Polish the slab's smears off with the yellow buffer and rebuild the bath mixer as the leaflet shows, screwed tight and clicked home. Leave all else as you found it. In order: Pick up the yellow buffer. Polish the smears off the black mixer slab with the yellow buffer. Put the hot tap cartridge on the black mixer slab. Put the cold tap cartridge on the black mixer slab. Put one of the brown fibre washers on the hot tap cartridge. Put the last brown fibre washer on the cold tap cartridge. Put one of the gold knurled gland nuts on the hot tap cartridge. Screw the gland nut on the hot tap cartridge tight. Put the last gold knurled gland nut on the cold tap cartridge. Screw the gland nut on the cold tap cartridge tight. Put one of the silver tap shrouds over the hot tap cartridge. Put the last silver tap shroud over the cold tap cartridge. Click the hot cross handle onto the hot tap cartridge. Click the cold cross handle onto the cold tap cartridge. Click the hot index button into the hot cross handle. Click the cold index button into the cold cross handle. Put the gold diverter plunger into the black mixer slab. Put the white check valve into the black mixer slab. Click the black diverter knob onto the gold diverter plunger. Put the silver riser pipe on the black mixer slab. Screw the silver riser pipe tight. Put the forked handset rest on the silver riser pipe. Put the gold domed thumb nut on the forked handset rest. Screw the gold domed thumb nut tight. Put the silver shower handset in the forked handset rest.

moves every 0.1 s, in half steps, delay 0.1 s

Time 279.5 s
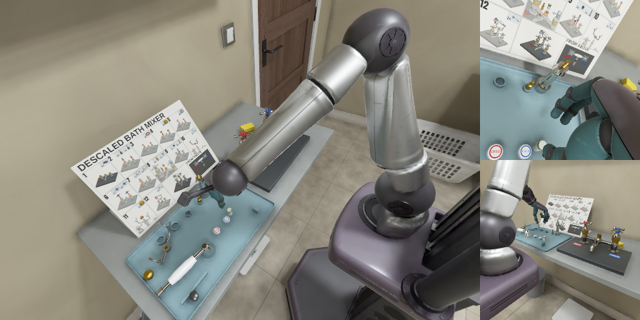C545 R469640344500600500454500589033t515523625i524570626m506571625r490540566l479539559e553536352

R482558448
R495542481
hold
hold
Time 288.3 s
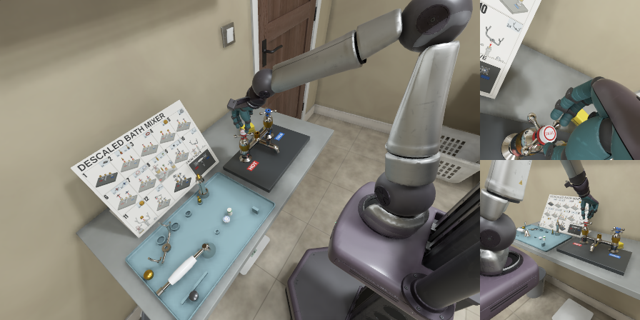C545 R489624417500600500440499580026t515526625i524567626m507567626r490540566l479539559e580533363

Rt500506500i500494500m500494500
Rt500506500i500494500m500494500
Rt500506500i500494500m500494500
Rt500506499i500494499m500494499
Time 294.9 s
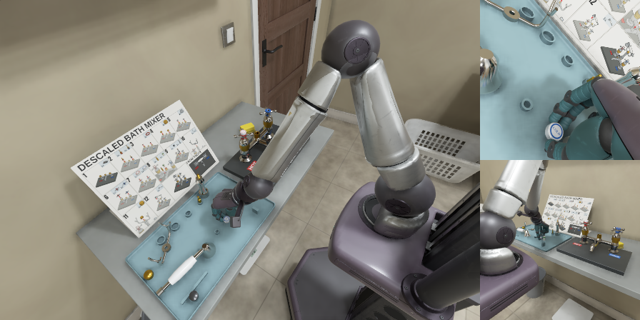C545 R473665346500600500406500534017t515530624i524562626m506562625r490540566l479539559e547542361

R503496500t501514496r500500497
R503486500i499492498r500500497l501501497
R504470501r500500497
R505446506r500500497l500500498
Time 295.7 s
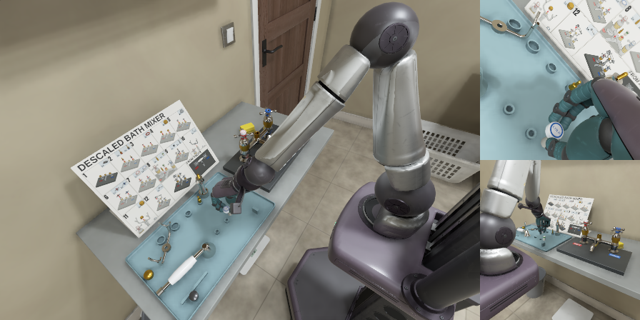C545 R475653351500600500406500534016t515531624i524562626m506561625r491540559l479540553e557535355

R548426618e601480510
R546428620e595488515
R548428621r500502499l500501499e589494519
R552430626500498500500e584500522
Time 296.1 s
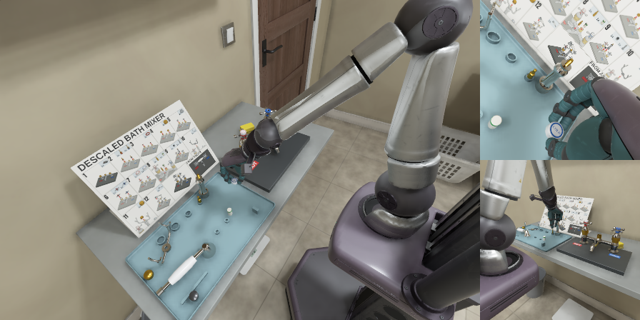C545 R482640370500600500406500535016t515531624i524562626m506561625r490541557l479541551e574531356

R553432630e582506531
R555438634
R556442637
R558448641
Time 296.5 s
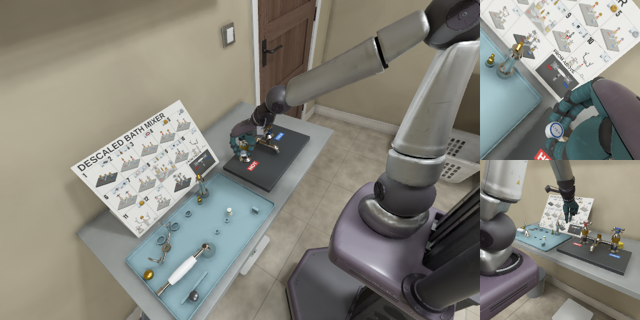C545 R491629392500600500406500534016t515531624i524562626m506561625r490542556l478541551e588532361

R558454644
R558464644
R558470644
R558476644e546554571
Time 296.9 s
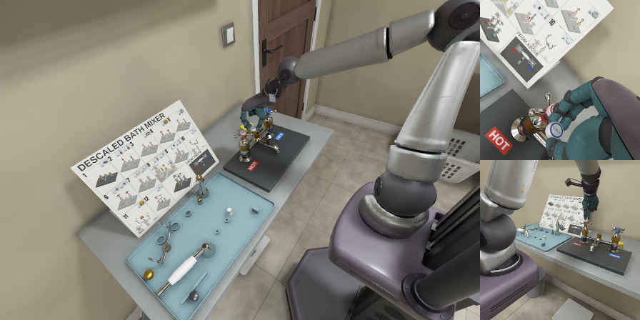C545 R500622416500600500406500534016t515531624i524562626m506561625r490542556l478541551e600537372

R558480647
R560482645
R558486641
R545502611
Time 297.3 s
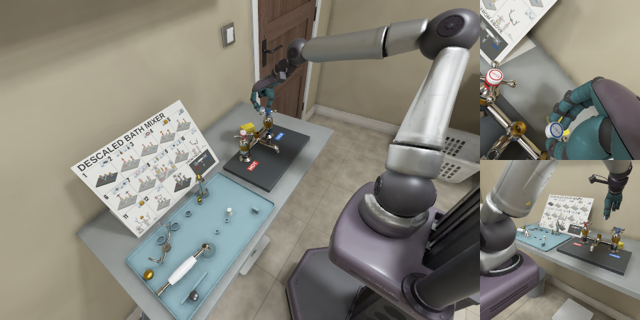C545 R510618441500600500406500534016t515531624i524562626m506561625r490542556l478541551e607547384

R530526572
R514532534
R507522511
R502508501
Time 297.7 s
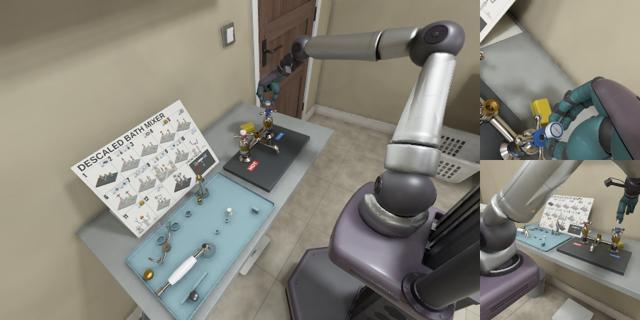C545 R515622454500600499406500534016t515531624i524562626m506561625r490542556l478541551e608554391

hold
hold
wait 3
R498498496
hold
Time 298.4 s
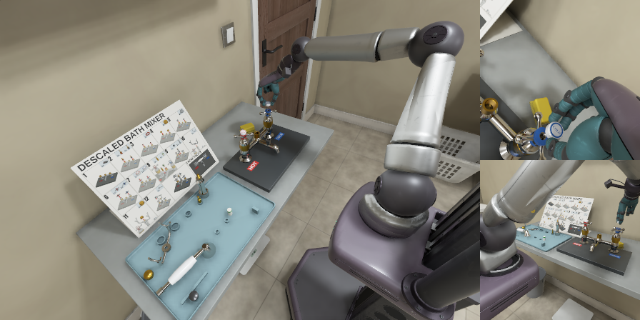C545 R515623454500600500406500534016t515531624i524562626m506561625r490542556l478541551e608555392

hold
R501498496
hold
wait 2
R503516500498500503500
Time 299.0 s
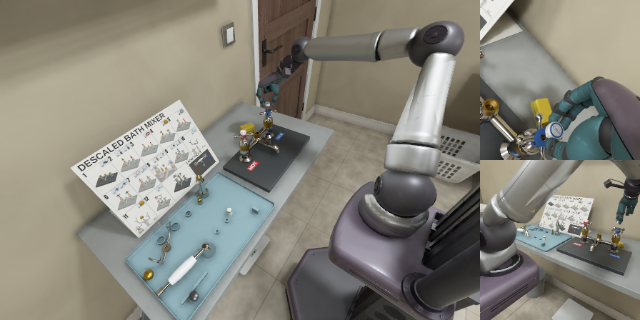C545 R514622454500600500406500534016t515531624i524562626m506561625r490542556l478541551e608554392

R507534501495502506500
R507540501495508506500
R506530499498516503500
R502514497499528502500
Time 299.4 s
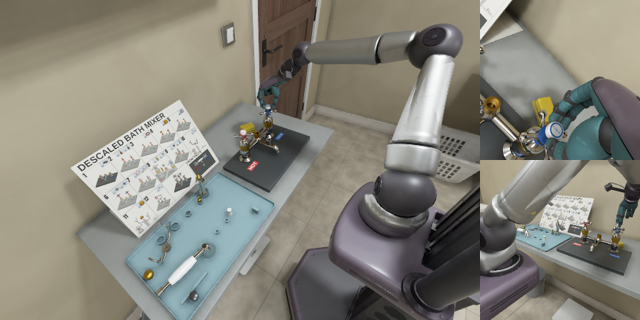C545 R515627454497600498406498535016t515531624i524562626m506561625r490542556l478541551e609556393

R501506496500536500500
R501502496500530500500
hold
R501500498
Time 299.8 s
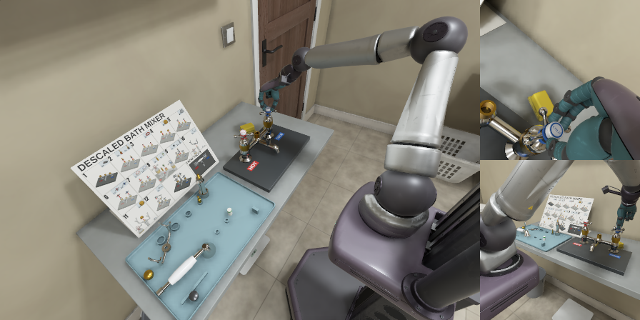C545 R515629454497600498414498551016t515531624i524562626m507561625r490542556l478541551e606551389

hold
hold
Rt501507499i499496499m500497500
Rt500501500i500500501m500499500
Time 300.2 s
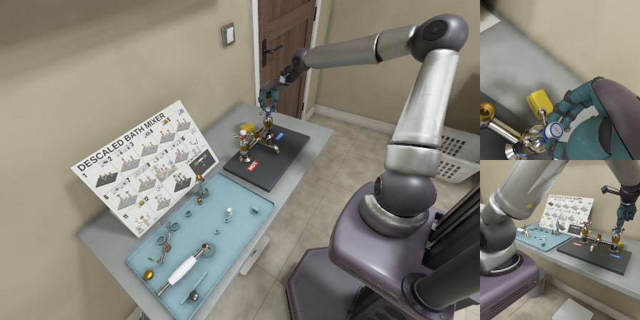C545 R515629454497600498415498553016t514531624i524562626m507561625r490542556l478541551e605550388

Rt500498500i500502500m500502500
Rt500496500i500504500m500505500
Ri500504499
Ri500505500m500504500
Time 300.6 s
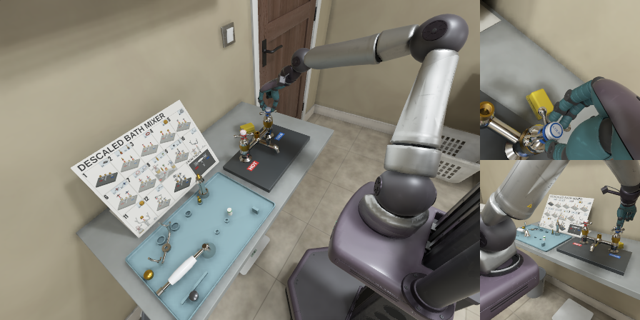C545 R515629454497600498415498553022t514528624i524565626m507565625r490542556l478541551e605550388

Ri500503500r500498503l501498503
Rr500498506l500498505
Rt501499500r500499505l500499504
Rm500501500r500500503l500499505
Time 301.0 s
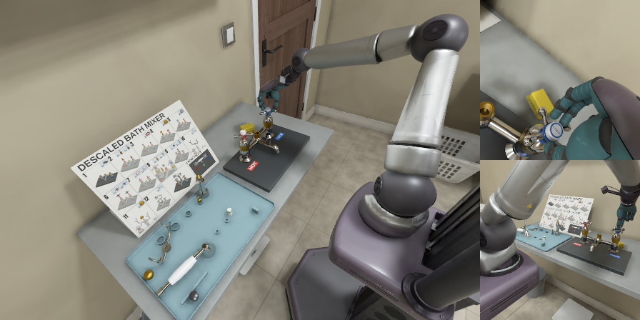C545 R515629454497600498415498553027t514526624i524569626m507568625r490540561l478539554e605550388

R500490497501500498500r500500502e503500500
R501474496504500495500r500500502l501500503
R501466496505500494500r500500502
R501472496r500500502l500500501
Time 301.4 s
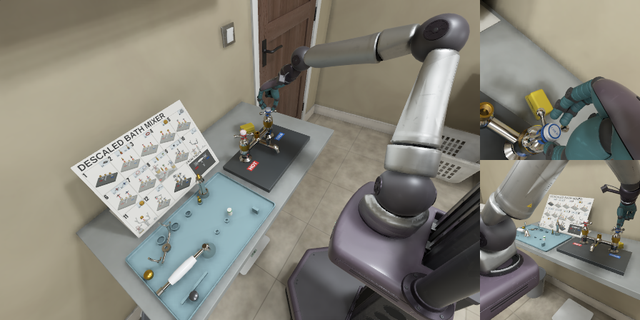C545 R515627454498600499415499553028t515526624i524569626m507568625r490540564l479539559e605550388

Rr500500502l500500501
hold
hold
Rt500505500i500493500m500496500
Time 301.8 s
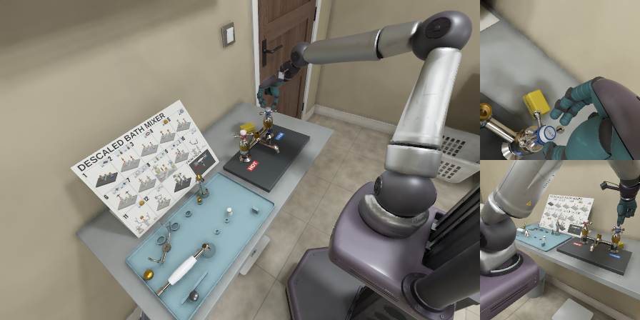C545 R515624454500600500415500553028t515526624i524569626m507569625r490540566l479539560e604548386

hold
Rt500505500i500493499m500496500
Rt500504500i500493499m500495500
Rt500504500
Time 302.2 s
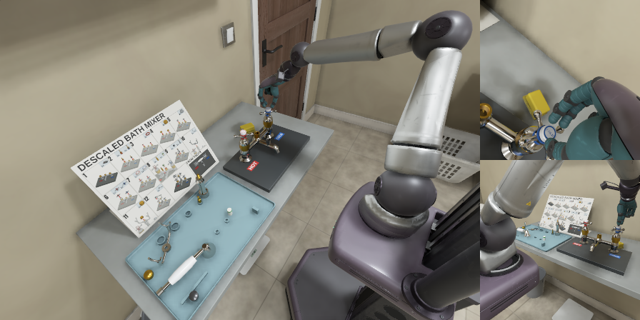C545 R515624454500600500415500553017t515531624i524561625m507564625r490540566l479539560e605548386

Rt500504500i500496500m500495500
Rt500504500i499496500m500495500
Rt499505500i499496500m500495500
Rt499505500i500495500m500495500
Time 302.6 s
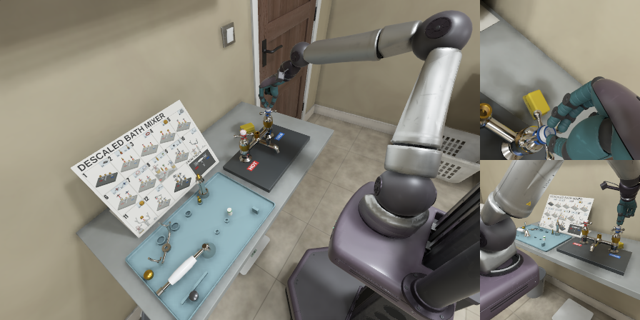C545 R515624454500600500415500553006t516536625i524555625m507558625r490540566l479539560e605548386

Rt500505500i500496500m500495500
Rt500505500m500495500
Rt500504498i499498499m499498499
Rt501510497i499495499m499496498r500500498l500500498
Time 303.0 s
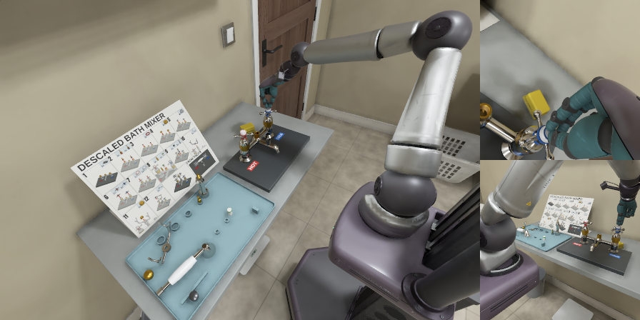C545 R515624454500600500415500553000t515541625i524551625m507552625r490540566l479539560e605548386

Rt501509497r500500497l501500497
Rt501504499i500497499m500498500r500500497
Rr500500497l501500497
R500500497r500501498
